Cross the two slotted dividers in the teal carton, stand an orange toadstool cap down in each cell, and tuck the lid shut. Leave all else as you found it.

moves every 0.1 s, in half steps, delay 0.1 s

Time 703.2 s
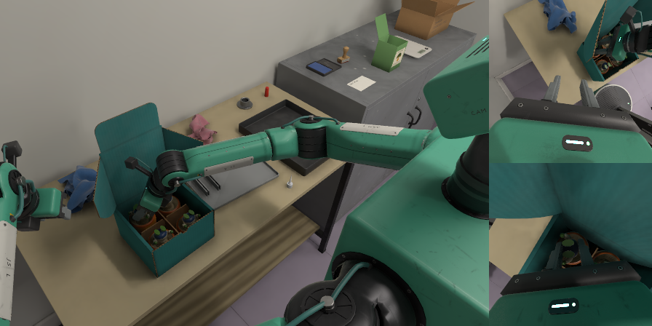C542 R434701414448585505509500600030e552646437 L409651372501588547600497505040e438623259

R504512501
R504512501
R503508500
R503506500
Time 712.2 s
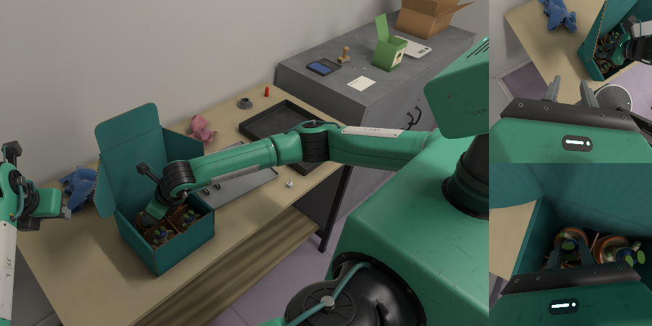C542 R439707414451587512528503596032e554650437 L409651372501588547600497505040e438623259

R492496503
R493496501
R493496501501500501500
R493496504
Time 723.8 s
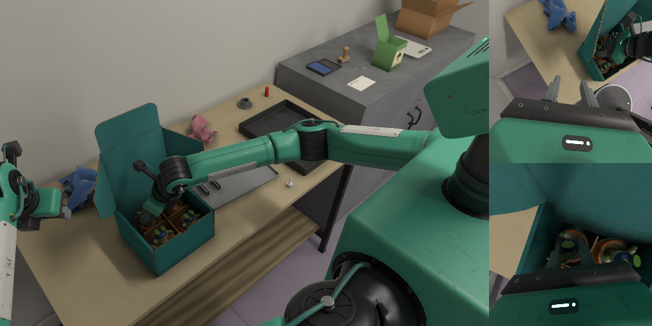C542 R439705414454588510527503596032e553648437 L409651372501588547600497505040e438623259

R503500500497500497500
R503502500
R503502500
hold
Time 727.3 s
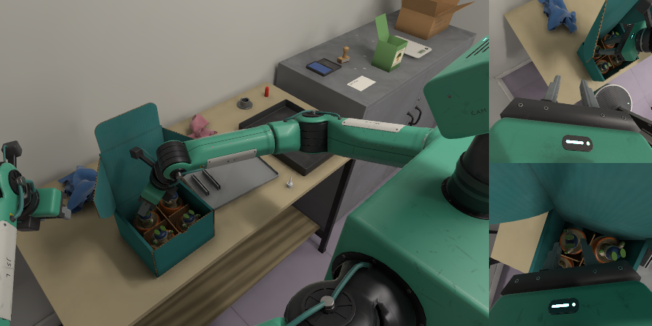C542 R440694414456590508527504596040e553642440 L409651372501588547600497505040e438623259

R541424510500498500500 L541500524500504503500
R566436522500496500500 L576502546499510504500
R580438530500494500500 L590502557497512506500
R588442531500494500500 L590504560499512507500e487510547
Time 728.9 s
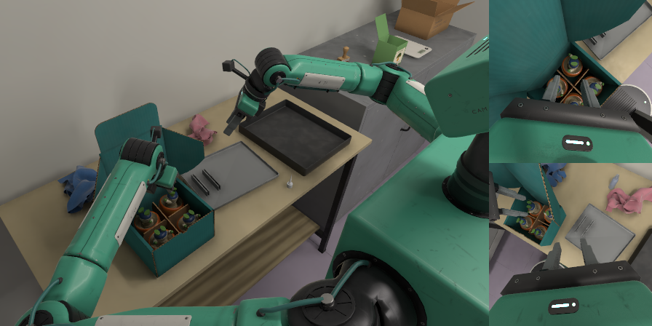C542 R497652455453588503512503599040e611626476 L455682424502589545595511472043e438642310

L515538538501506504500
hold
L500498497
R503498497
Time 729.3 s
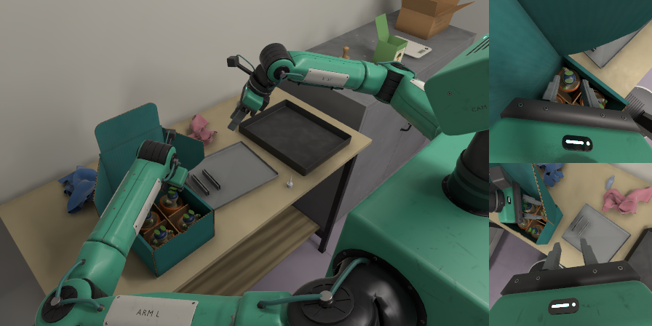C542 R498652455453588503512503599040e611626476 L458689432502589545594514469043e440645315

hold
hold
hold
hold
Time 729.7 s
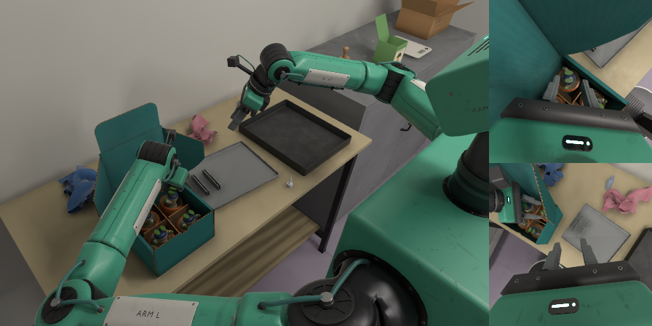C542 R498652455453588503512503599040e611626476 L458689432502589545594514469043e440645315

R500496497 L500498497
R499496496 L499498496
R500498497
hold
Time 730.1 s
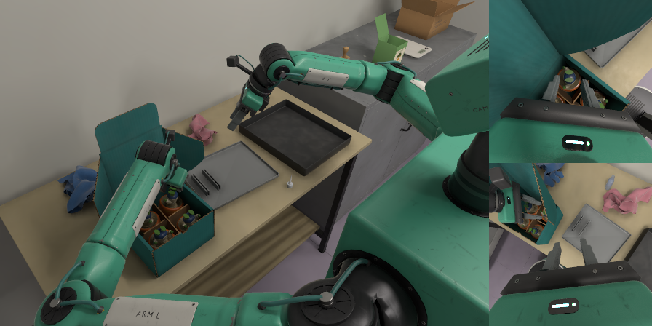C542 R497651455453588503512503599040e611626476 L457689431502589545594514469043e440645314

hold
hold
L500510503499498499497
L500522506497496497496
L501528507496498496500
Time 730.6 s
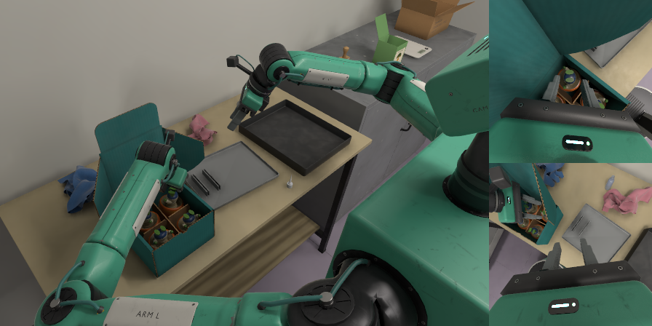C542 R497651455453588503512503599040e611626476 L457691432502590544594513470039e440646315

L500528506497498497500
L500526503
L499524501
L499522501
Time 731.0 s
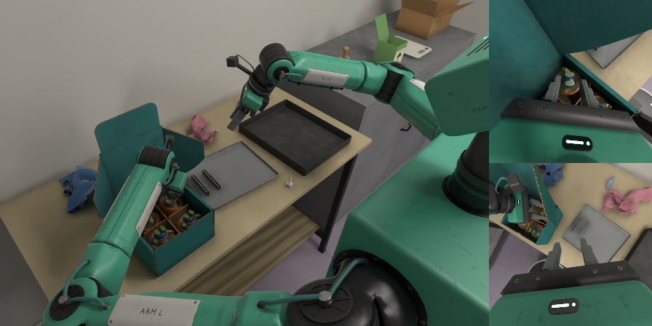C542 R497652455453588503512503599040e611626476 L457697433503590543595510471039e442648317

L500522503
L500518503
L500514503
L501512504
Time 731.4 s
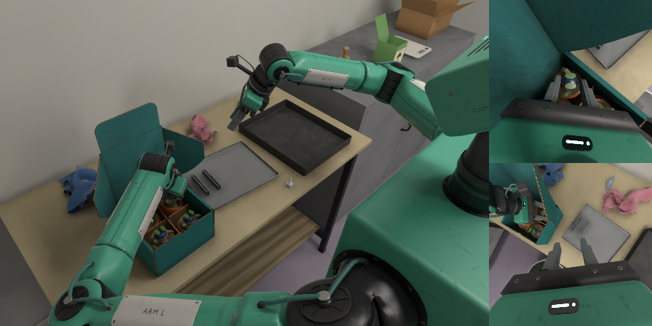C542 R497652455453588503512503599040e611626476 L457702434503590543595510471039e443650318

L503512503
L501506501
hold
hold
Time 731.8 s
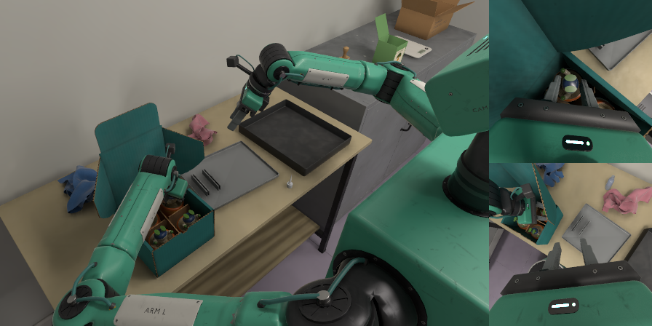C542 R497652455453588503512503599040e611626476 L457705435503590543595511471039e443651318

L501498499500500500497
L501498499500500500496
hold
L501498499500500500497
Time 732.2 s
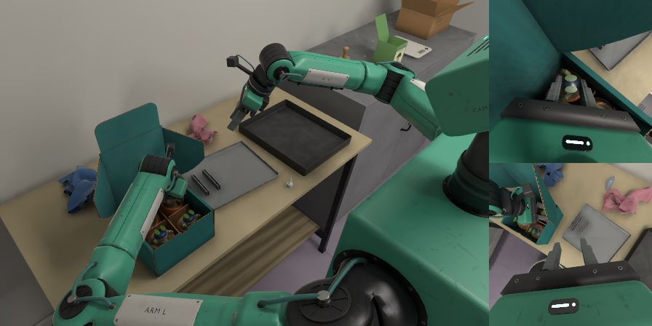C542 R497652455453588503512503599040e611626476 L457705435503590543595510471035e443651318

hold
L501498499500500500497
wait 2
L503498497500500500496
L503498497500500500509
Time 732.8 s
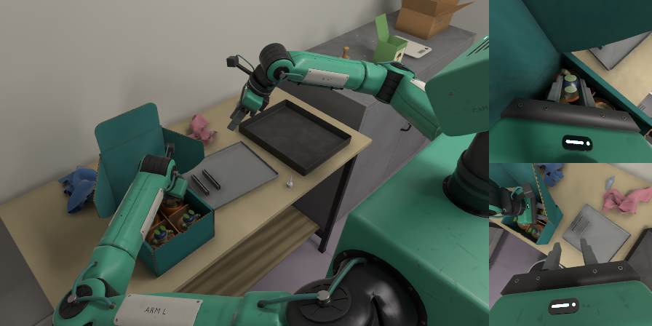C542 R497652455453588503512503599040e611626476 L457705435503590543595510471031e443651318

hold
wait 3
L500496497501500499500
L497494497503500497500
L496494496504500496500
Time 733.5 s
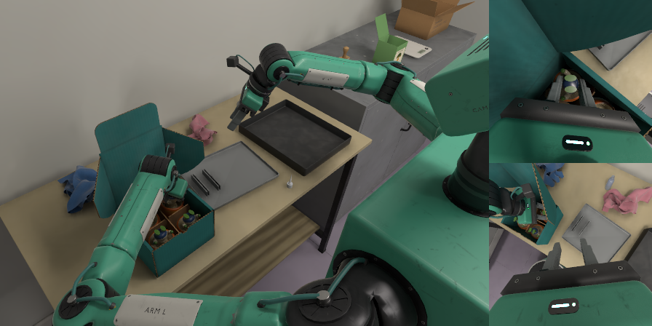C542 R497652455453588503512503599040e611626476 L457704435504590543595510471032e443651318

L497494494507500493500
L499494493509500492500
L497496494509500492500
L497496494509500492500
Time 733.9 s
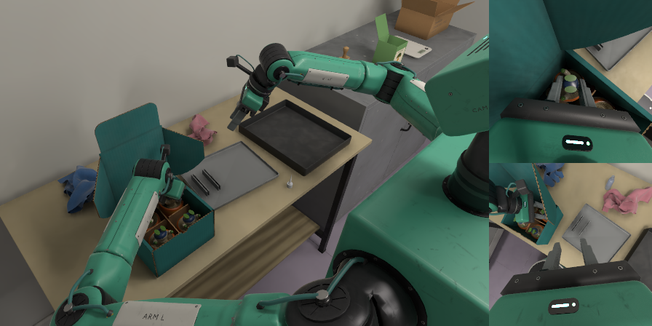C542 R497652455453588503512503599040e611626476 L456704434509587548596506471032e443652314

L499496496507500493500
L500498494507500493500
L497498494509500492500
L499500496507500493500
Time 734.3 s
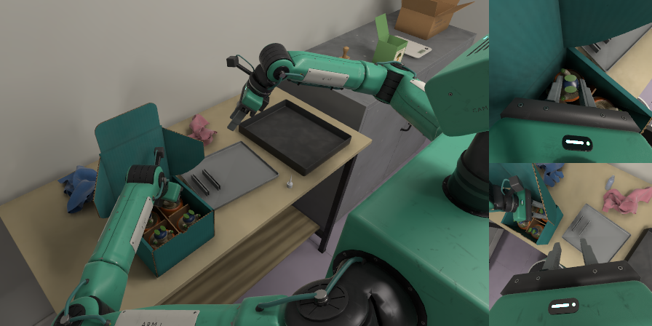C542 R497652455453588503512503599040e611626476 L455704433514584552596502471032e443654310

L500500497506500494500
L501502496
L501502499
L501500499
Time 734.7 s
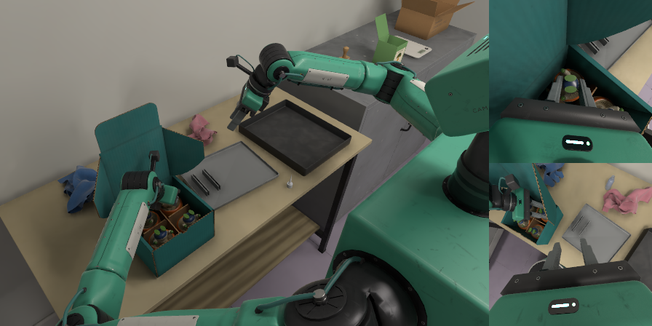C542 R497652455453588503512503599040e611626476 L455704433517582555596499471032e443655309

hold
hold
hold
hold
hold
L501500499
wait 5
L501500499500500500510
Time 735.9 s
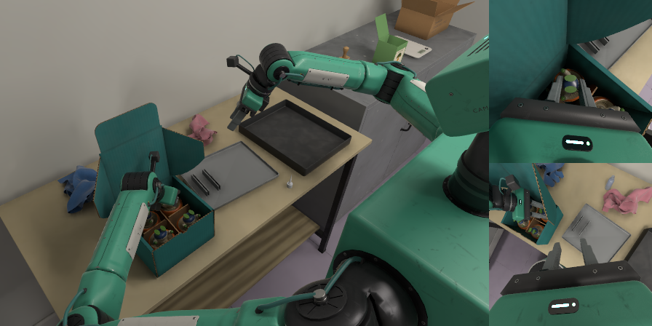C542 R497652455453588503512503599040e611626476 L455704433517582555596499471032e443655309

L501500499500500500508
hold
hold
hold
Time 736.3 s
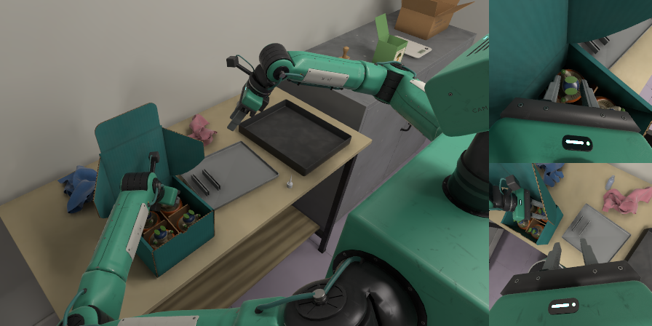C542 R497652455453588503512503599040e611626476 L455705433517582555596499471040e443655309

hold
hold
hold
hold
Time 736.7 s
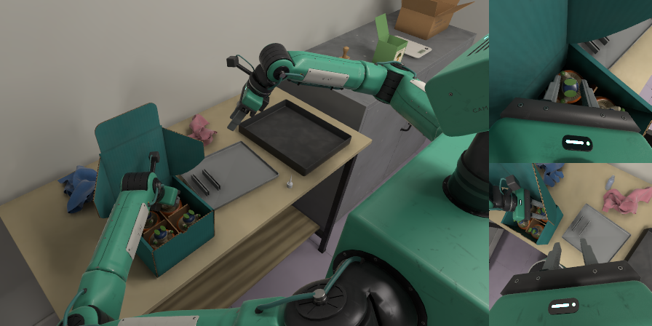C542 R497652455453588503512503599040e611626476 L455705433517582555596499471040e443655309

hold
hold
hold
hold
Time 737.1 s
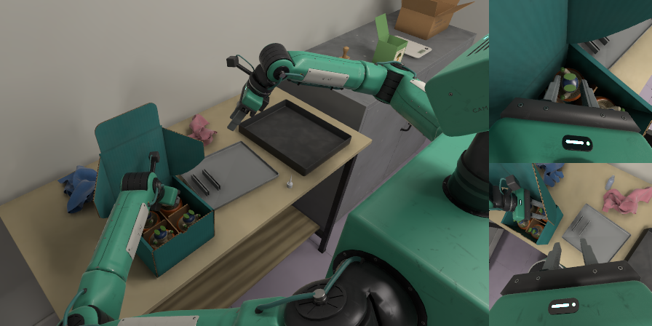C542 R497652455453588503512503599040e611626476 L455705433517582555596499471040e443655309

hold
hold
hold
hold
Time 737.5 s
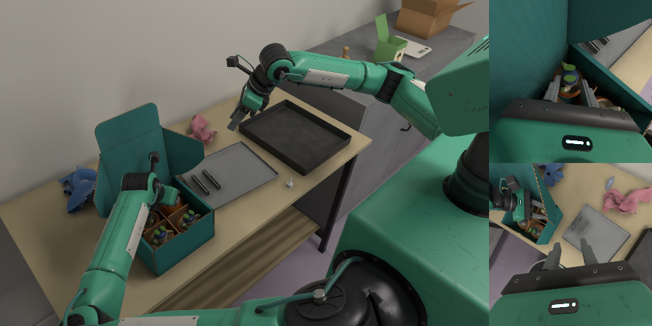C542 R497652455453588503512503599040e611626476 L455705433517582555596499471040e443655309

hold
L501498501497496500500
L501496504496492501500
L501496507494490503500
L501496507494490503500
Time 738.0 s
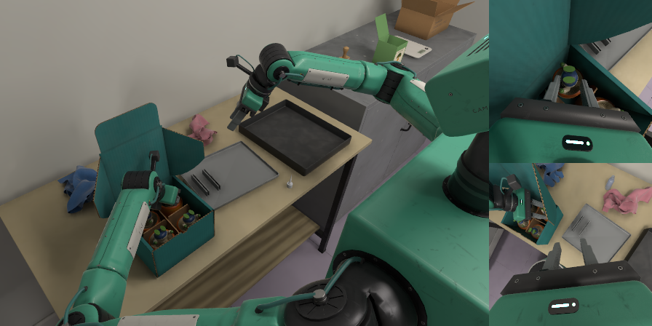C542 R497652455453588503512503599040e611626476 L455704434515583554597499475040e443655311

L503498506496492501500
L503498506496492501500
L503498506494492500500
L501498504496492501500
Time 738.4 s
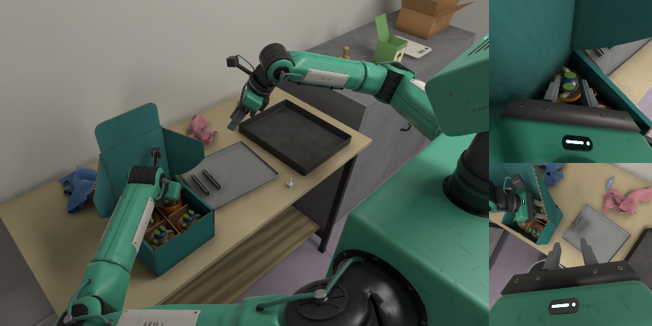C542 R497652455453588503512503599040e611626476 L455704435510585552598499482040e443654314

L503498503497494503500
L503498500499498501500
hold
hold
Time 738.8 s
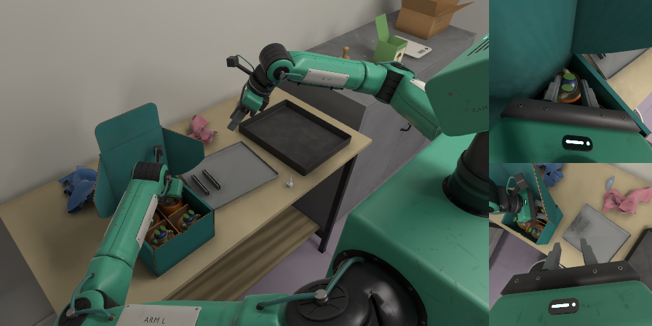C542 R497652455453588503512503599040e611626476 L455704436508586550599500485040e444654315

L500498497500500500497
L501498499500500500496
L501498499
L501498499500500500497
